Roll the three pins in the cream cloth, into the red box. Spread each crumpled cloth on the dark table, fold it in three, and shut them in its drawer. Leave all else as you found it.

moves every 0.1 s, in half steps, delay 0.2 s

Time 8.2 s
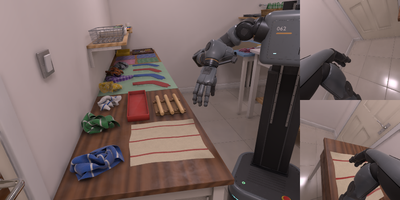C524 R559592449500600500443500418096t517487622i529606623m506607625r482607621e576572557 L671592371500600500557500582096t517513622i529394623m506393625r482393621e772545414

R498502503 L497500500e498442486 B511500499
Le498450489 B524500498
B538500499
R496504492 L495506494503502500500 B549500500
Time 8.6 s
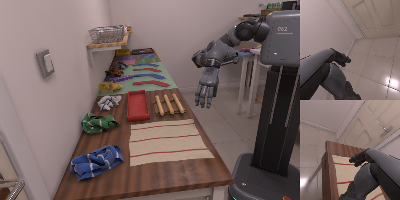C524 R558592445500600499444499417096t517487622i529606623m506607625r482607621e574572553 L672592369500600499555501583096t517513622i529394623m506393625r482393621e774538414

R498504493503500500500 B556500500
L498502496 B560500501
B562500501
B560500501
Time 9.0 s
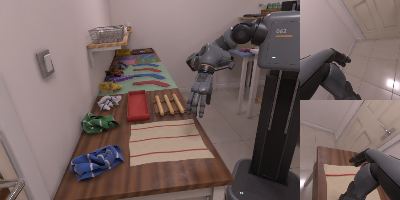C524 R548592429500600500444500417096t517487622i529606623m506607625r482607621e563572537 L661593353500600500556500583096t517513622i529394623m506393625r482393621e763536397

R498500499 B554500500
B545500500
B534500500
B521500500
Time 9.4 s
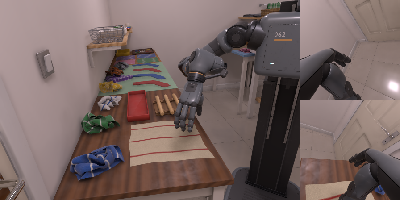C524 R532593405500600500444500417096t517487622i529606623m506607625r482607621e548572515 L645593329500600500556499583096t517513622i529394623m506393625r482393621e749536376

hold
B501500494
B499500485
B500500473
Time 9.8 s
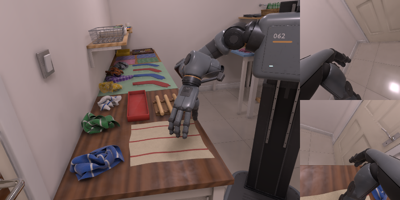C524 R527593398500600501444500417096t517487622i529606623m506607625r482607621e543572506 L641593323500600501556499583096t517513622i529394623m506393625r482393621e743536367

L496500499e501536506 B500500462
R497502501 Le498530503 B500500453
Le498500499 B500500445
B500500439
